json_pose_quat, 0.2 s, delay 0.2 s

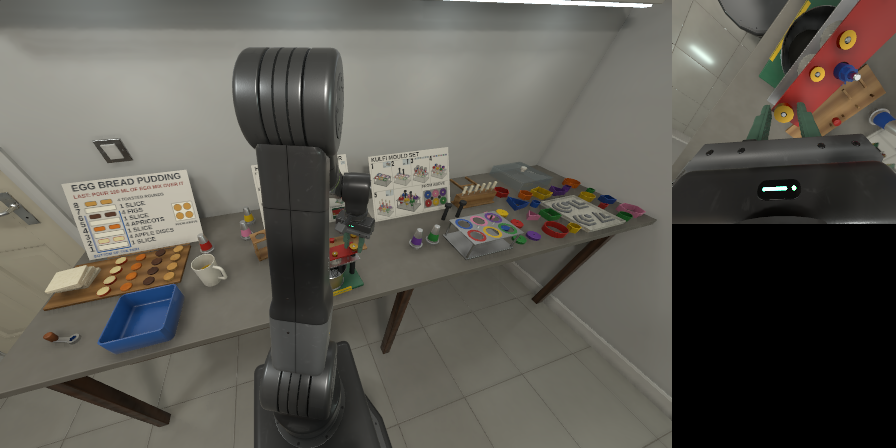R 396 -217 151, -1 0 -100, 66 75 -1, 36. Base. Camera -87 -23 685, 74 -20 -65, -27 -96 0
{"arm": {"position": [0.396, -0.217, 0.151], "rotation": [0.003, -0.353, -0.936, 0.002], "gripper": 0.036}, "base": [0.000, 0.000, 0.000]}

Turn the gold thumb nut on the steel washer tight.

{"arm": {"position": [0.396, -0.217, 0.150], "rotation": [0.004, -0.454, -0.891, 0.001], "gripper": 0.017}}
